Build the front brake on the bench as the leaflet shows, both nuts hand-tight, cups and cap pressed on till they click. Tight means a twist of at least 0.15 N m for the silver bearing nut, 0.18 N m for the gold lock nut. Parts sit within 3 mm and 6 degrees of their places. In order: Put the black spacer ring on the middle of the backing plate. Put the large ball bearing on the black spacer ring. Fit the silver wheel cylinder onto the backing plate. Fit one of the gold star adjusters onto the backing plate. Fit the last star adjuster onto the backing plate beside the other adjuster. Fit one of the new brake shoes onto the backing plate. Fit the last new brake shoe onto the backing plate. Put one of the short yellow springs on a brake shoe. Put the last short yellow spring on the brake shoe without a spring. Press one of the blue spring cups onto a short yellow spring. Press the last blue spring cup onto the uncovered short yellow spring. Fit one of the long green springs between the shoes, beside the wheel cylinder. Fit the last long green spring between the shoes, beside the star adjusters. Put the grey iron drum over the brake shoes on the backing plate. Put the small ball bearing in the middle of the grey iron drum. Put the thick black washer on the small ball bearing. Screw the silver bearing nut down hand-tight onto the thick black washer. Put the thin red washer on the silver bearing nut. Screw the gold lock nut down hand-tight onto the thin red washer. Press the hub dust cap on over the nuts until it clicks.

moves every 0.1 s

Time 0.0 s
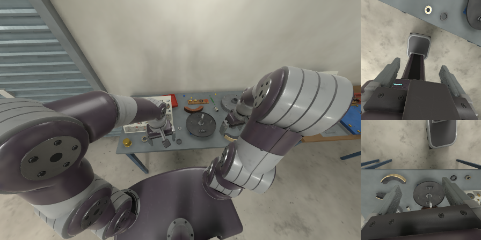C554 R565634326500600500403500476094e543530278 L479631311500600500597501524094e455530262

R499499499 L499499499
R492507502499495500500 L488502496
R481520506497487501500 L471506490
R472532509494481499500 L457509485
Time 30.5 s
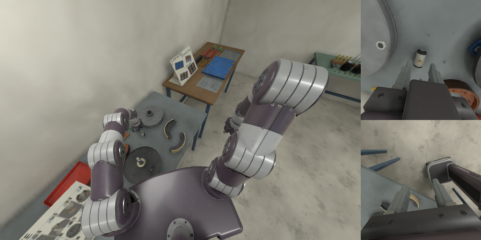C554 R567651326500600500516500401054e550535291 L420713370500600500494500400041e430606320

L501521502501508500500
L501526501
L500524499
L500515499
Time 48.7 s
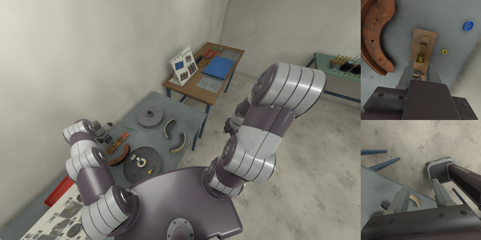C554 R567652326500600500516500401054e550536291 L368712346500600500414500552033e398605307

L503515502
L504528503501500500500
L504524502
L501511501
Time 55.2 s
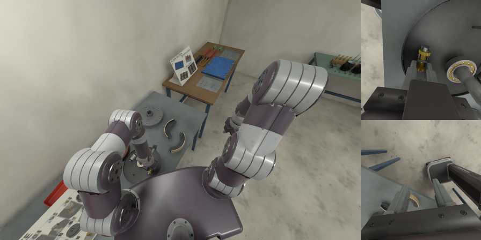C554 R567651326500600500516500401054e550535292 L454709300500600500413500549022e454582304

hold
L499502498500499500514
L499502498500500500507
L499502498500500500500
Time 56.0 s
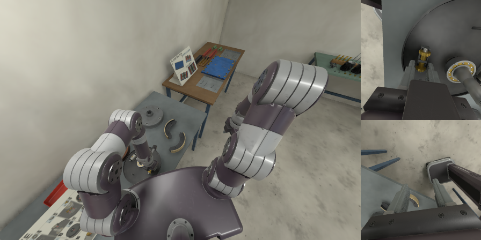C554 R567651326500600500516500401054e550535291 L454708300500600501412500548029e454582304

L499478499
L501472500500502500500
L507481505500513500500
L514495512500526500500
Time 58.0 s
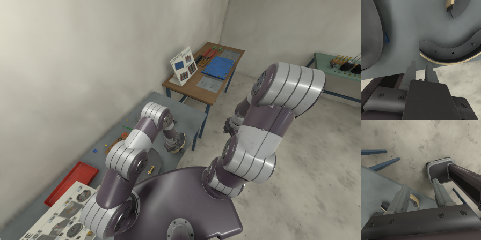C554 R567652326500600500516500401054e550536291 L487708330499600499585501553024e478583311

L518502516501534499500
L518502516500533499500
L518503515500533500496
L518503516501533500500
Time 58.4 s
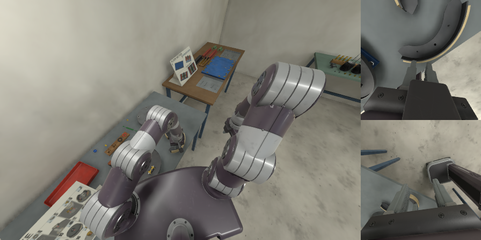C554 R567652326500600500516500401054e550536291 L494709336499600499599501513023e481587311

L518503516501533499500
L518502516501533499500
L518502515500533500500
L517502514500531500500
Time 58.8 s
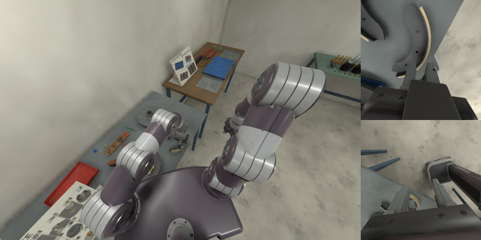C554 R567652326500600500516500401054e550536291 L503711343499600499591500460023e484593312

L510501509501520500500
L503500503501508499500
hold
hold
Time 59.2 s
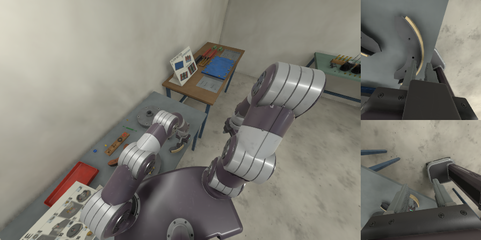C554 R567652326500600500516500401054e549536291 L505711345500600500586500448023e485595312

L500514498
L500527498
L500524498
L500512498501500500500
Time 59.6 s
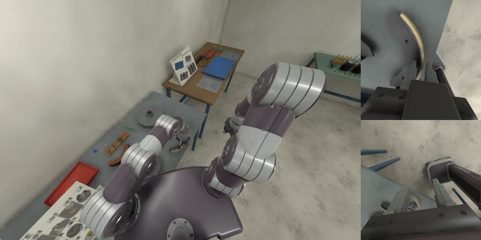C554 R567652326500600500516500401054e550536291 L505719345500600500586500449023e486603313

hold
L499500498
L499499499
L499499499500500500477
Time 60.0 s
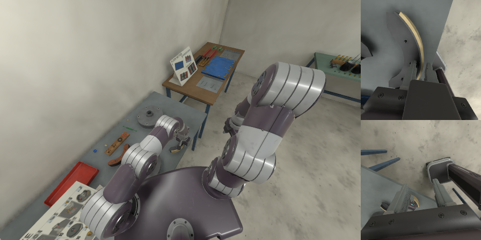C554 R567652326500600500516500401054e550536291 L505720345500600500586500449023e486603313

hold
hold
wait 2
L499494499
L499486499
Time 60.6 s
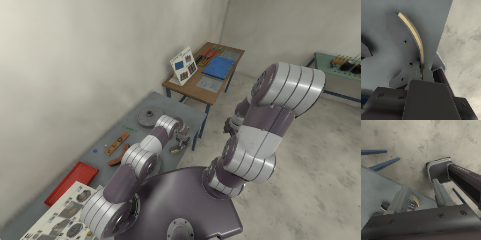C554 R567652326500600500516500401054e550536291 L505720344500600500586500448009e486603312

L500473500
L500464499
L500473499
L499488498
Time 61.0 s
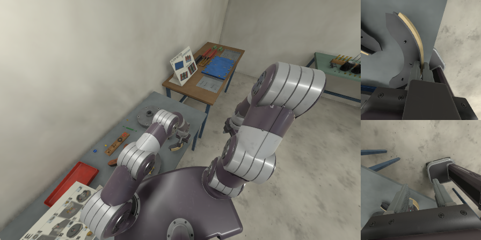C554 R567652326500600500516500401054e550536291 L505710345500600501586500449009e485593311

hold
L499498500
L497497499500498500500
L486490495501489500500
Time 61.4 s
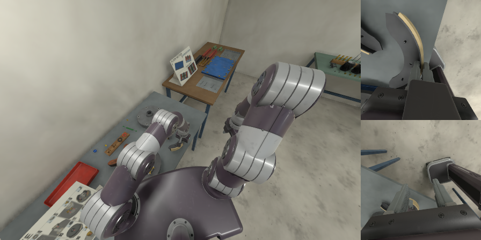C554 R567652326500600500516500401054e549536291 L505709344500600500586500449009e485593311

L473482491501479500500
L464477489500472500500
L461477488499469501500
L460477488500468501500
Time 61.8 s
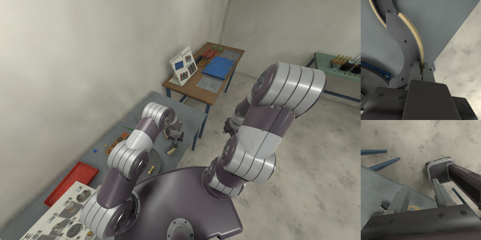C554 R567652326500600500516500401054e549536291 L494702342501600501598500478009e477582311

L460478487500468501500
L460480487500469500500
L458483487500468500500
L457489487500468500500
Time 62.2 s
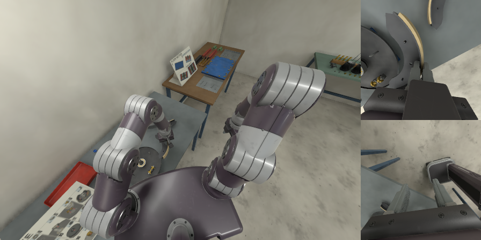C554 R567652326500600500516500401054e550536291 L475694337500600501595499531009e466571310

L456495486499469501500
L455500486499468501500
L456503487500469501500
L460505488500471501500
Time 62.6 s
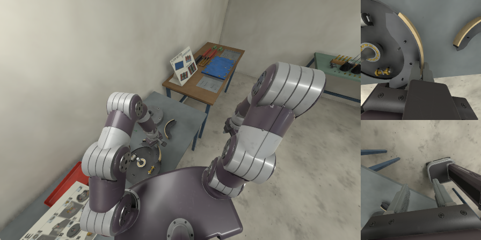C554 R567652326500600500516500401054e550536291 L458694332500600501572499570009e455569311

L466504489500475501500
L479502493500485501500
L490500496500494501500
hold
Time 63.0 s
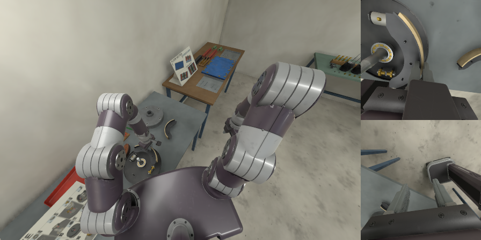C554 R567652326500600500516500401054e550536291 L448696329499600501553500585009e448570311

hold
hold
hold
L500506498499500500500
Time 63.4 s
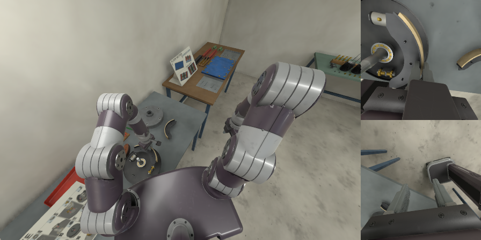C554 R567652326500600500516500401054e550536291 L448696329499600501553500585009e448570311

L501514499498500500500
L501515499
L501512499
L500513499
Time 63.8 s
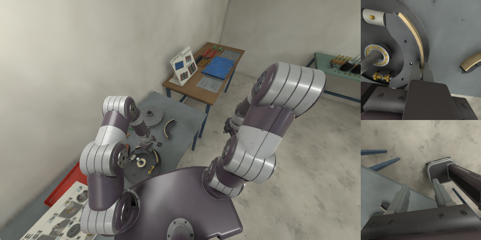C554 R567652326500600500516500401054e550536291 L448701329499600499553501585009e448576314

L500514498
L499510498
L499504499
hold
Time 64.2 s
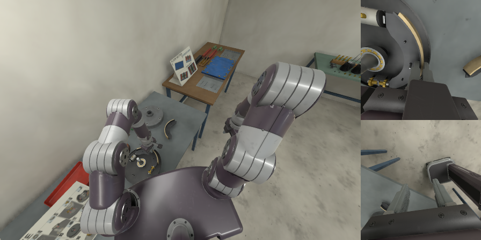C554 R567652326500600500516500401054e550536291 L448707329499600500553501585009e448581316

hold
L500500499500500500514
L500500499500500500506
hold
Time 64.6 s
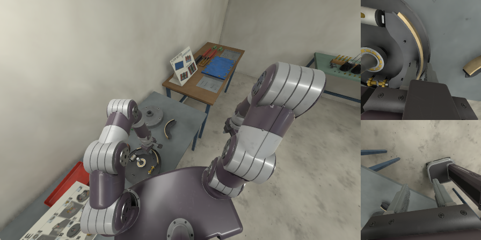C554 R567652326500600500516500401054e550536291 L449708329499600500553501585023e448581316

hold
L499498499
L499494499
L500489499
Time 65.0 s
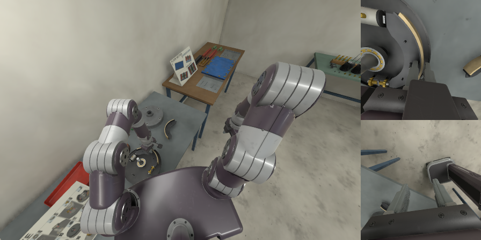C554 R567652326500600500516500401054e550536291 L448707329499600499553501585015e448580316

L500481499
L500472498
L499467498
L499467498
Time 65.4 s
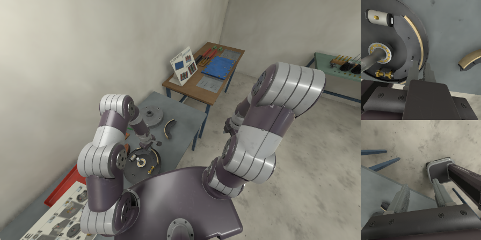C554 R567652326500600500516500401054e550536291 L448696329499600500553501585015e448571312

L499479498
L500491499
hold
hold
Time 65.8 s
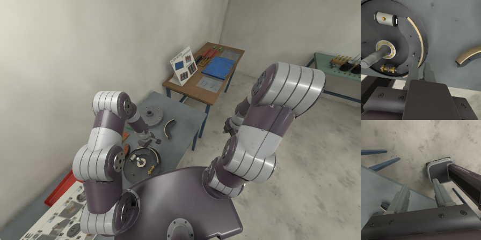C554 R567652326500600500516500401054e550536291 L448691329499600500553501585015e448566309

hold
B504497504
B512492511
B521485520
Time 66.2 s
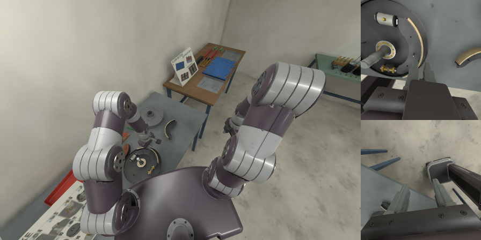C553 R567652327500600500516500401054e551536293 L449691330499600500553501585015e449566311

B529480528
B536475535
B543471541
B549467546
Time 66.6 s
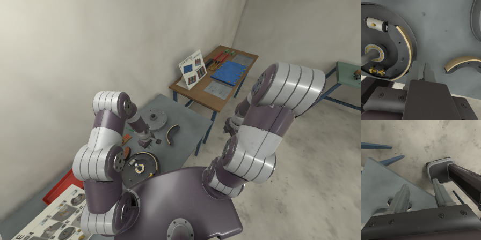C554 R567652326500600500516500401054e550536292 L448691330499600500553501585015e448566310

B554464551
B557463554
B559462556
B559461556
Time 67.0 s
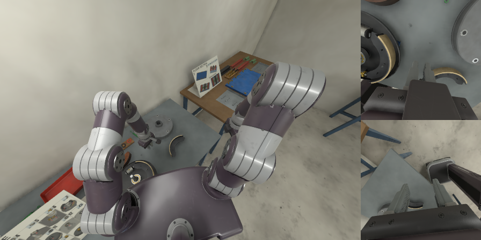C554 R567652326500600500516500401054e549536292 L448691329499600500553501585015e448566310

B558462555
B556463553
B551466548
B547469544
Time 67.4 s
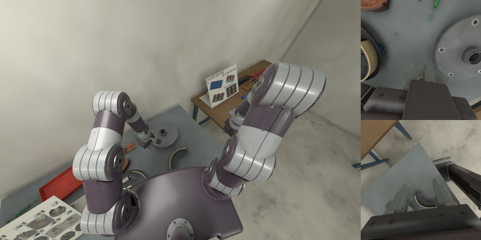C554 R567652326500600500516500401054e550536294 L448691329499600499553501585015e447566311

B540474538
B532478531
B524483524
B516488516
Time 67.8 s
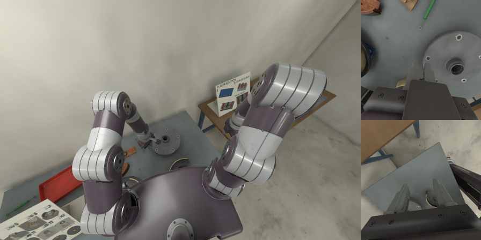C554 R567652325500600500517499401054e549536289 L448691328499600499553501585015e448566307

B508494508
hold
hold
hold
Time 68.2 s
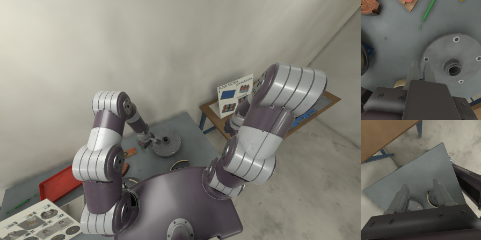C554 R567652325500600500516500401054e549536290 L448691329499600499553501585015e448566308

hold
hold
L511505494500513499500
L522511486500527499505
